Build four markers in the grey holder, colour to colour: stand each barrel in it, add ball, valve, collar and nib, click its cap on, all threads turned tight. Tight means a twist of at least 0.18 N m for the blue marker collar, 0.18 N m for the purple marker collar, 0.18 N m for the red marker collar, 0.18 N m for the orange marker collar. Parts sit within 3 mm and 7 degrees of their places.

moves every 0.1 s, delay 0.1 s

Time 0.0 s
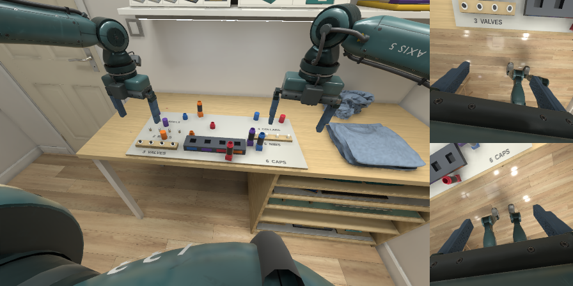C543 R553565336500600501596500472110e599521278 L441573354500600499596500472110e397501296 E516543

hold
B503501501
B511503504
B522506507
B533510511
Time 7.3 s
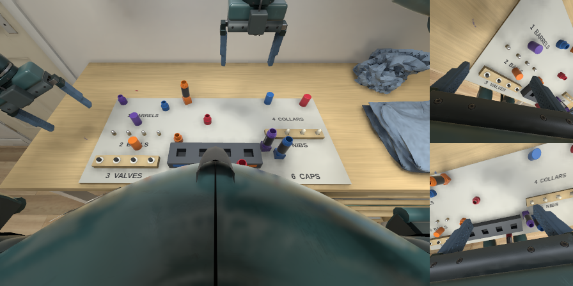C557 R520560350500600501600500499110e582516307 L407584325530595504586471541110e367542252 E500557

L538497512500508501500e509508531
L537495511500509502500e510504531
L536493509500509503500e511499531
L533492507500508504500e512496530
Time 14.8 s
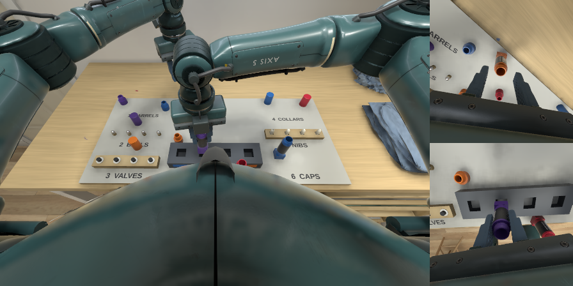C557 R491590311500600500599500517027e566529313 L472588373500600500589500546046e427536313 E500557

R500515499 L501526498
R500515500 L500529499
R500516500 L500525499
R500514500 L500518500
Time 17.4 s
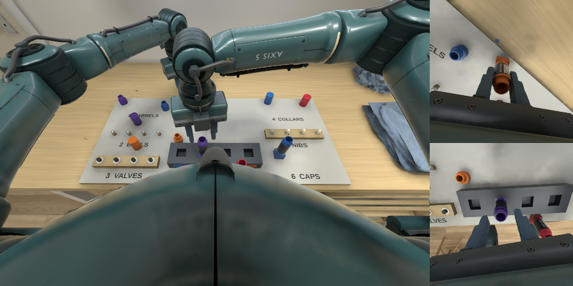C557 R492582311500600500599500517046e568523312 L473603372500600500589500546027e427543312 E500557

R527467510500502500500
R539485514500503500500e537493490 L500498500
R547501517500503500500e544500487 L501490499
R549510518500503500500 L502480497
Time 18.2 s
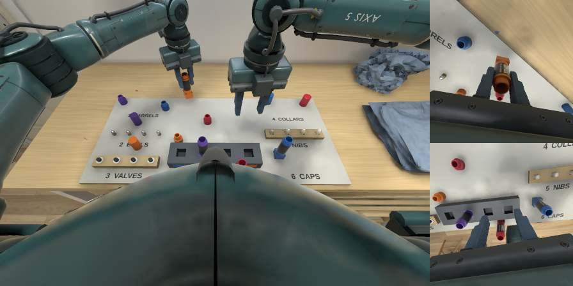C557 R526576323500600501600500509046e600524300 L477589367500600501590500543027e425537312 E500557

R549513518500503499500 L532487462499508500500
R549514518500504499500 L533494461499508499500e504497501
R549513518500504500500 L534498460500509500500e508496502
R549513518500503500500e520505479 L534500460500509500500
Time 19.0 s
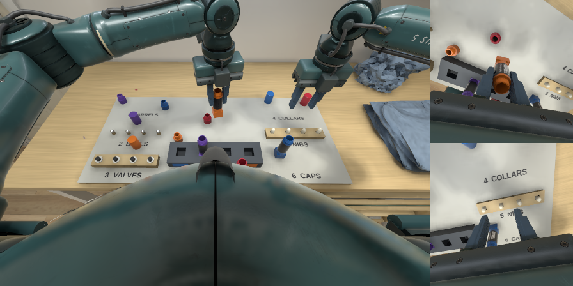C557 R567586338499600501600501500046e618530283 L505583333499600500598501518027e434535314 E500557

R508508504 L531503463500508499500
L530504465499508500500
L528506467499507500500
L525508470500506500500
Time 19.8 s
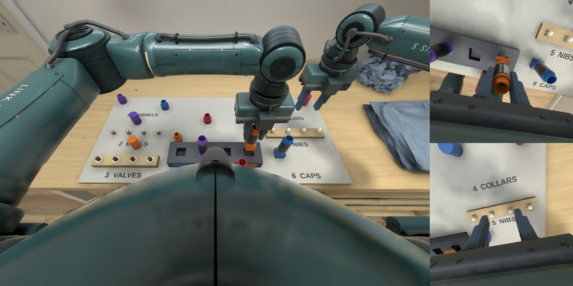C557 R570589339500600501600500500046e619530282 L525590309500600500600500500027e450539314 E500557

hold
hold
L499505500500501500500
L498511500500502500500
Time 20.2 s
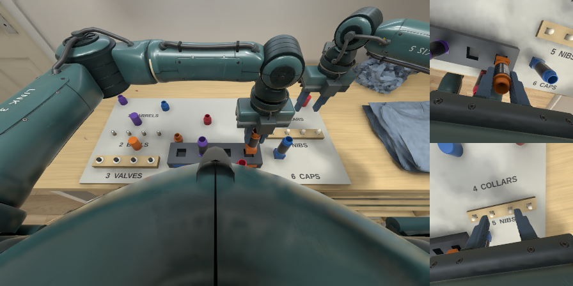C557 R570590339500600501600500500046e619531282 L526591309500600500600500500027e450540313 E500557

L498515500
L499516500
L500516500
L500514500
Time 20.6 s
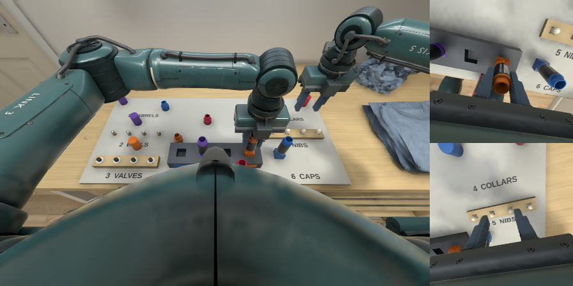C557 R570590339500600501600500500046e619531282 L525598309500600500600500499027e449544313 E500557

L500508500
L500503500
hold
R500500500
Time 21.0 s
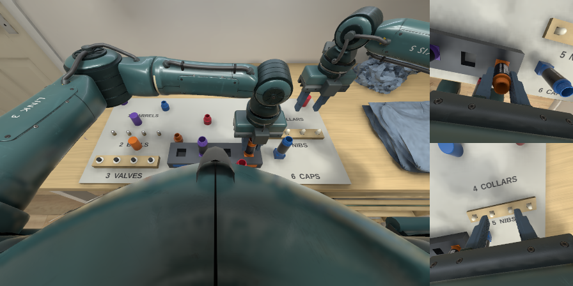C557 R570590339500600501600500500046e619531282 L525600309500600500600500499027e450544313 E500557

L500501500500500500519
L500500500
L500499500
L500498500
L500496500
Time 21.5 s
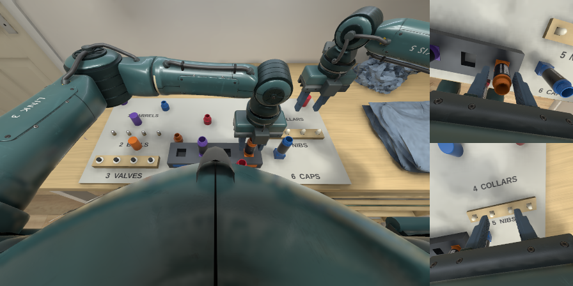C557 R570590339500600501600500500046e619531282 L525600309500600500600500499046e450544313 E500557

L500488500
L500477500
L498463500
L496453501
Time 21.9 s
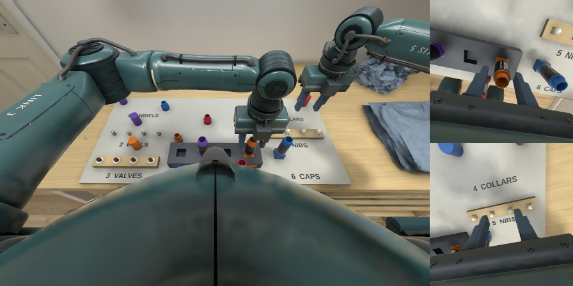C557 R570590339500600501600500500046e619531282 L525593309500600500600500499046e449540314 E500557

L491449503e493472502
R499500498 L483452505500500500480e485472501
R493498491 L469468509
R486496481500501500500 L457486513e458489499
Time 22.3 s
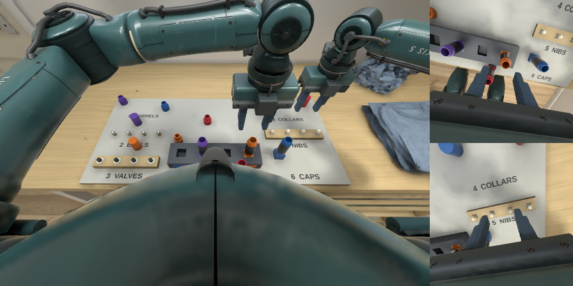C557 R569590339500600501600500499046e619531282 L519572311500600500600500499036e442530314 E500557

R477493470 L450500516e448489495
R471493460500501500500 L448509516
R469493457 L448512515
R471493459500501500500 L449511515
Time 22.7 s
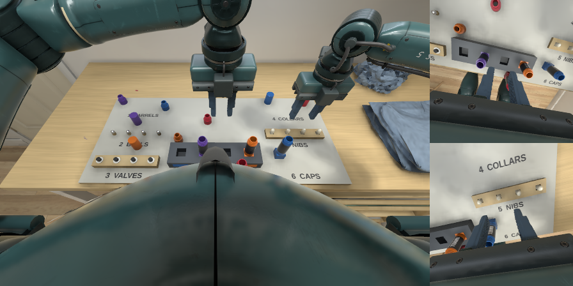C557 R559587325500600501600500498046e620529281 L498572318500600500600500499026e420528311 E500557

R477499468 L448512516
R485504480499501500500 L448512516
R493504491 L449511516e459505478
R498502497 L449511516e461502476
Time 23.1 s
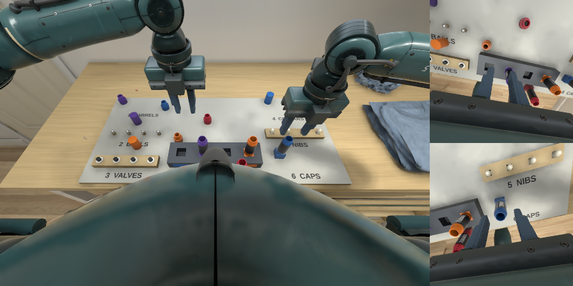C557 R550587313500600501600500497046e619530282 L476577324501600499600499499026e401532302 E500557

L448512516501499501500
L448512516
L449511516
L449511516
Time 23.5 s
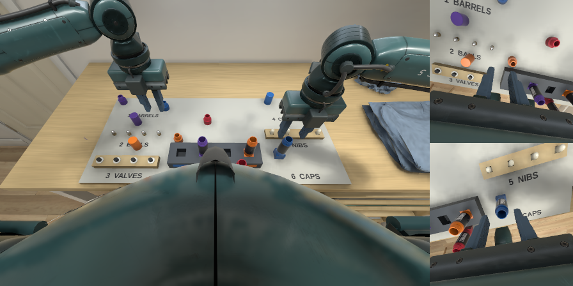C557 R550587313500600501600500497046e619530282 L454583331500600500600500500026e387535291 E500557

L451512515
L455512514
L467512511
L480512506
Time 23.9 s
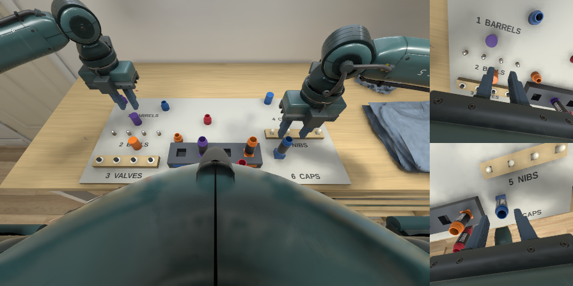C557 R550587313500600501600500497046e619530282 L433588338501600500600499500026e380537283 E500557

L491507503
L497502501
hold
hold
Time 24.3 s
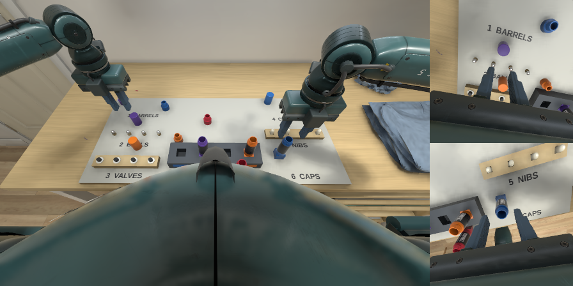C557 R550587313500600501600500497046e619530282 L430591339500600500600500500026e379537282 E500557

R500508499
R500517498
R501526499 L501500500
R501529500
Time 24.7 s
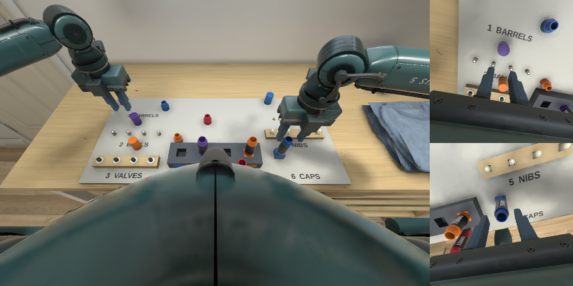C557 R550594312500600500600500497046e619533282 L430591339500600500600500500026e380537282 E500557

R500524500
R499516500
R500509500
R500503500
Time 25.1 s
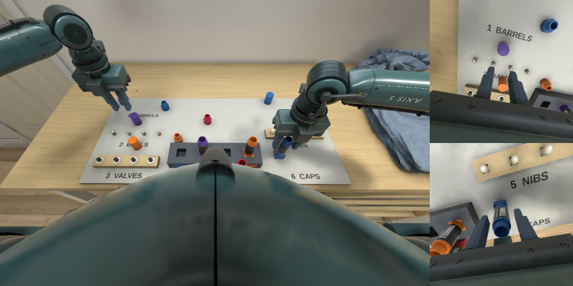C557 R550602312500600500600500497046e619536283 L430591339500600500600500500026e380537282 E500557

hold
R500499500500500500460
R500500500500500500460
R500500500500500500460
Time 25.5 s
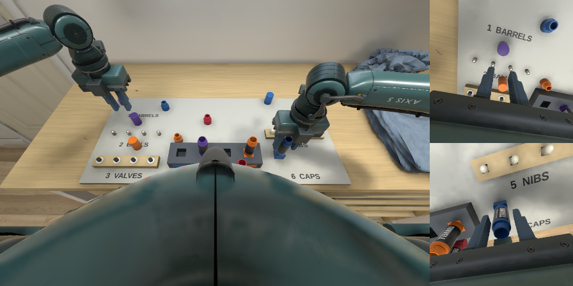C557 R551602312500600500600500497033e619536283 L430591339500600500600500500026e380537282 E500557

R500500500500500500467
hold
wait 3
R500489500
R500476500e502487499
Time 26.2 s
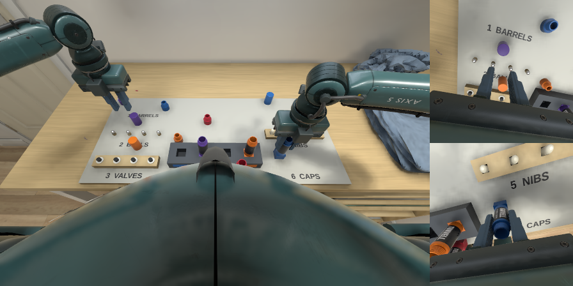C557 R551601312500600500600500497027e619536283 L430591339500600500600500500026e380537282 E500557

R498461500
R497451500
R494446500
R488447499
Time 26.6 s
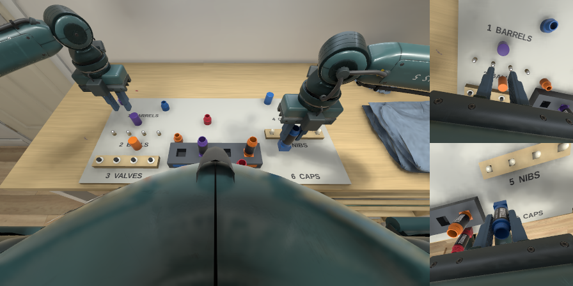C557 R550584312500600501600500497027e618527283 L430591339500600500600500500026e380537282 E500557

R475456499e483477518
R462468500e472477527
R452483500500499500500
R446495499
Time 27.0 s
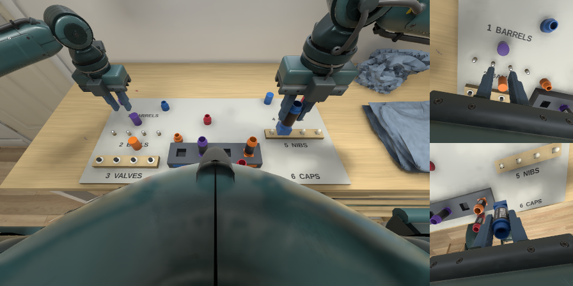C557 R537567312500600501600500497027e607518294 L430591339500600500600500500026e380537282 E500557

R443500498
R443500499
R443499499e448491523
R443499499500499501500e447491518
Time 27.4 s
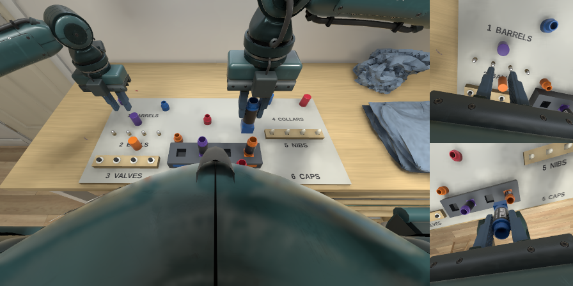C557 R513566311501600500600499498027e584515306 L430591339500600500600500500026e380537282 E500557

R443499498
R444500498
R446504499
R451511500
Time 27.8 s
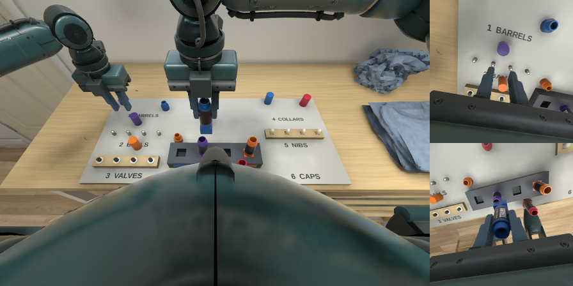C557 R489566310500600500600500498027e561514311 L430591339500600500600500500026e380537282 E500557

R465525500
R479536500
R490540500
R495538501
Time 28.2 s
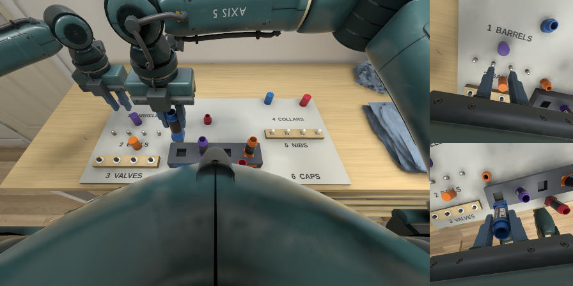C557 R475577310500600500600500498027e550521312 L430591339500600500600500500026e380537282 E500557

R498533500
R500525500
R501513500
R500504500
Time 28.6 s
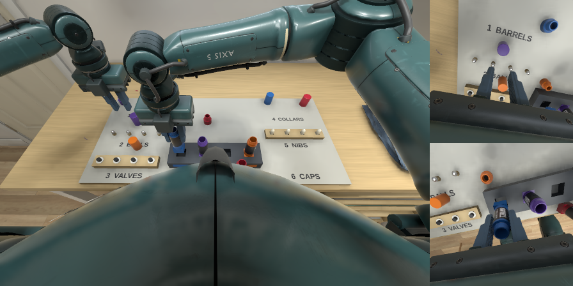C557 R474590310500600500600500498027e549526313 L430591339500600500600500500026e380537282 E500557

hold
hold
R501505501500499500500
R500511501
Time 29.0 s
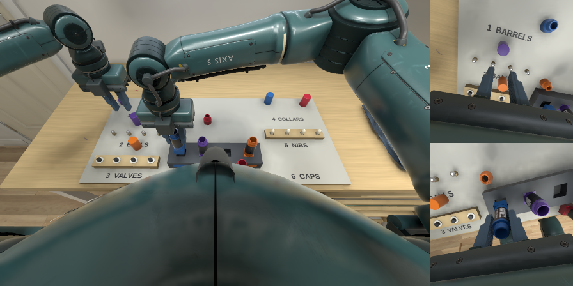C557 R474591311500600500600500499027e549527313 L430591339500600500600500500026e380537282 E500557

R500515501
R500515500
R500514500
R500513500
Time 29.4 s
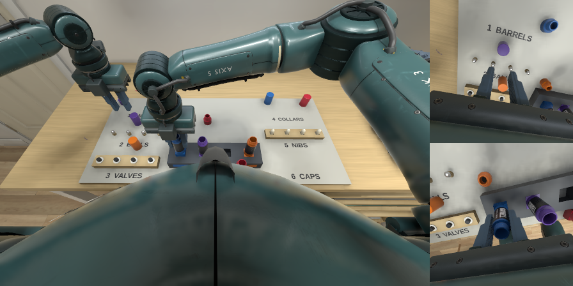C557 R474598311500600500600500499027e548530313 L430591339500600500600500500026e380537282 E500557

R500508500
hold
hold
R500500500500499500519
R500499500
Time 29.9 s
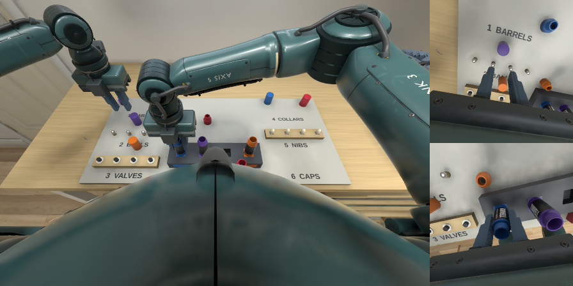C557 R474599311500600500600500499027e548531313 L430591339500600500600500500026e380537282 E500557

R500498500500500500500
R500496500
R500487500
R500476500
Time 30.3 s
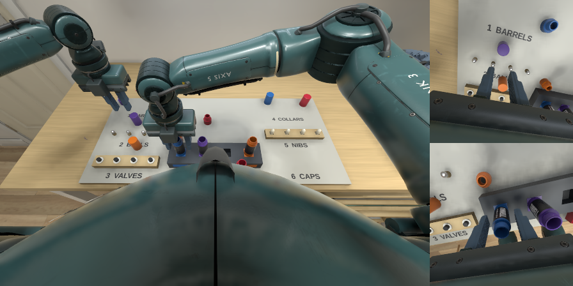C557 R474598311500600500600500500046e548530313 L430591339500600500600500500026e380537282 E500557

R501461500
R504451499500501500500e507472498
R514454495500502500500e515470497
R525465491500504500500e524477497
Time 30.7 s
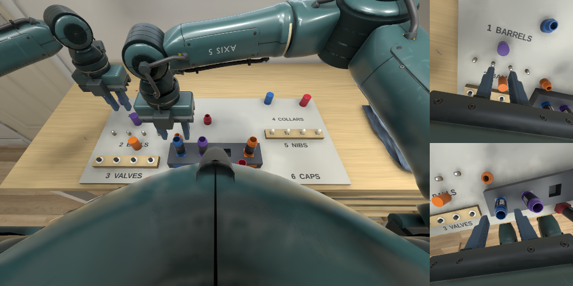C557 R476581310499600501600501499046e552520312 L430591339500600500600500500026e380538282 E500557

R538487486500507500500e536491498
R547506483500508500500
R551516481499509500500
R552518480499509499500
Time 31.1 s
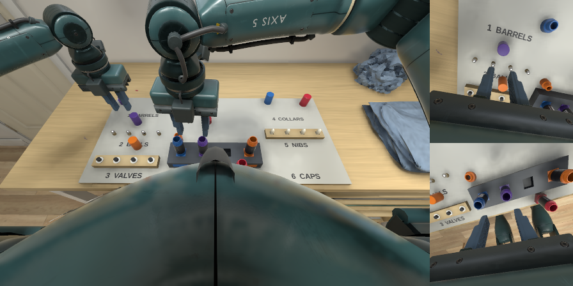C557 R493577304499600501599501489046e570518311 L430590339500600500600500500026e380537282 E500557

R551518481500508499500
R547517482500508499500
R534516487499506500500
R519515493499503500500
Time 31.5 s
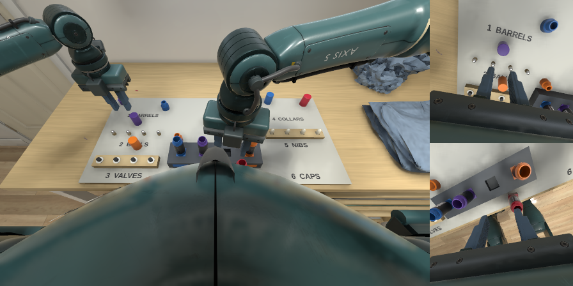C557 R513584296500600501597501477046e588522306 L430590339500600500600500500026e379537282 E500557

R508509497
R502503499500501499500
R500500500
hold
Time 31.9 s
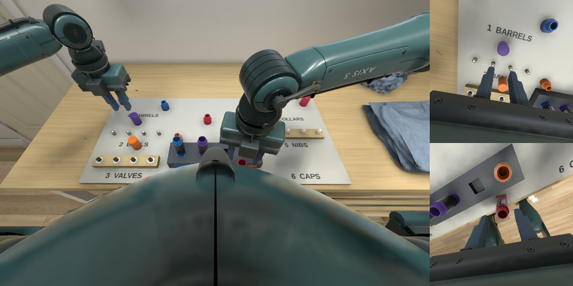C557 R516587295500600501597500475046e590523305 L430590339500600500600500500026e380537282 E500557

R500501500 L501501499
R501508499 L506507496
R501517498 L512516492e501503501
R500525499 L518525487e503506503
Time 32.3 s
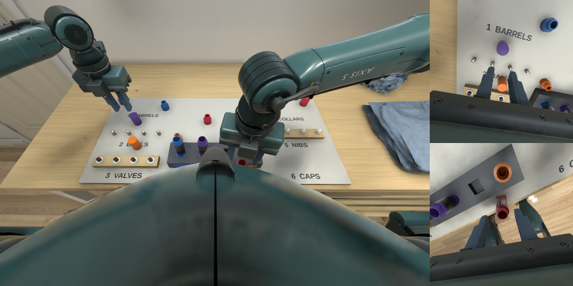C557 R517590295500600501597500475046e590525306 L432593337500600500600500500026e380538283 E500557

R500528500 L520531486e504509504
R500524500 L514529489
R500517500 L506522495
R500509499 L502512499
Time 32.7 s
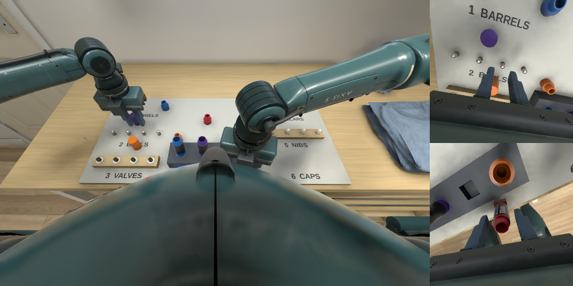C557 R517600294500600500597500475046e589531306 L438604332500600500600500500026e381542284 E500557

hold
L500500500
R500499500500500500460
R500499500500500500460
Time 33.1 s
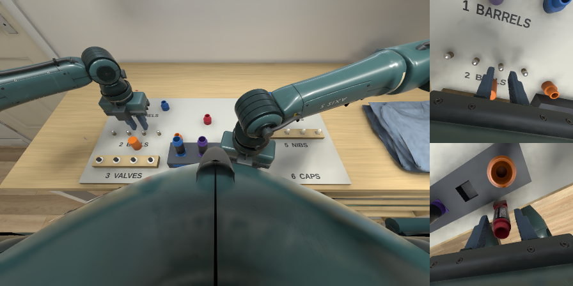C557 R517602294500600501597500475046e589531307 L439606332500600500600500500026e381542284 E500557

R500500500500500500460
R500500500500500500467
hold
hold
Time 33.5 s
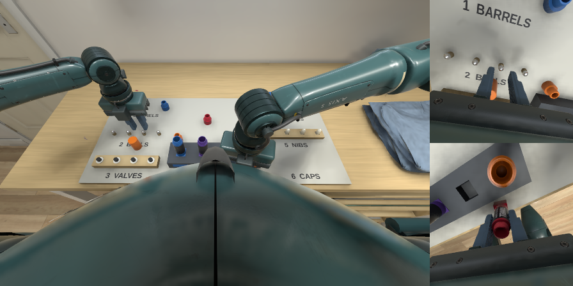C557 R517602294500600501597500475027e589531307 L439606332500600500600500500026e381542284 E500557

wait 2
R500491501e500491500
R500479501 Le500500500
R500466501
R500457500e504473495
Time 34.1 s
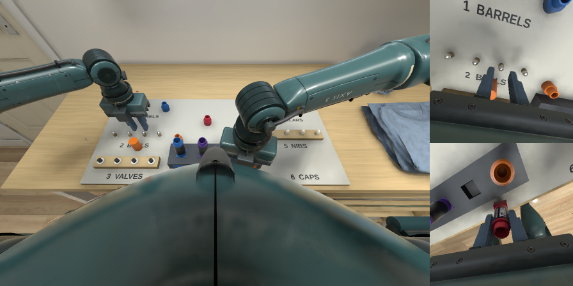C557 R517594295500600501597500475027e590527306 L439607332500600500600500500026e381543284 E500557

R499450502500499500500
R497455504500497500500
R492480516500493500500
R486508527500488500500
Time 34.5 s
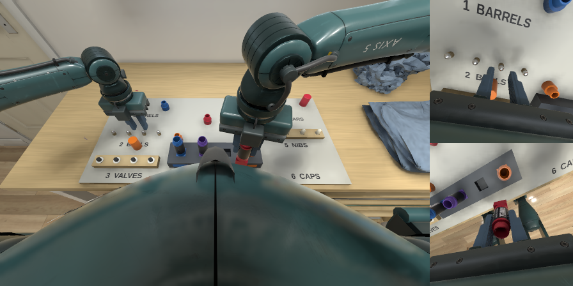C557 R515577298500600501598501480027e590517305 L439606332500600500600500500026e381543284 E500557

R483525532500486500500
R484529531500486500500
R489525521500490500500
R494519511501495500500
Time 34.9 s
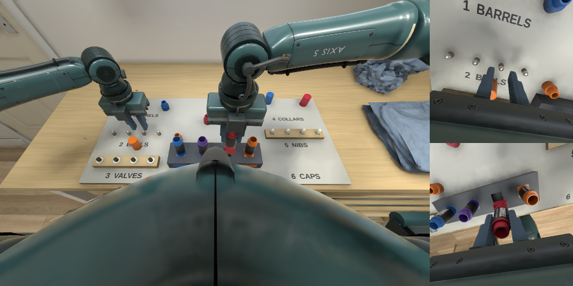C557 R509587309500600500600500498027e584524308 L439606332500600500600500500026e381543284 E500557

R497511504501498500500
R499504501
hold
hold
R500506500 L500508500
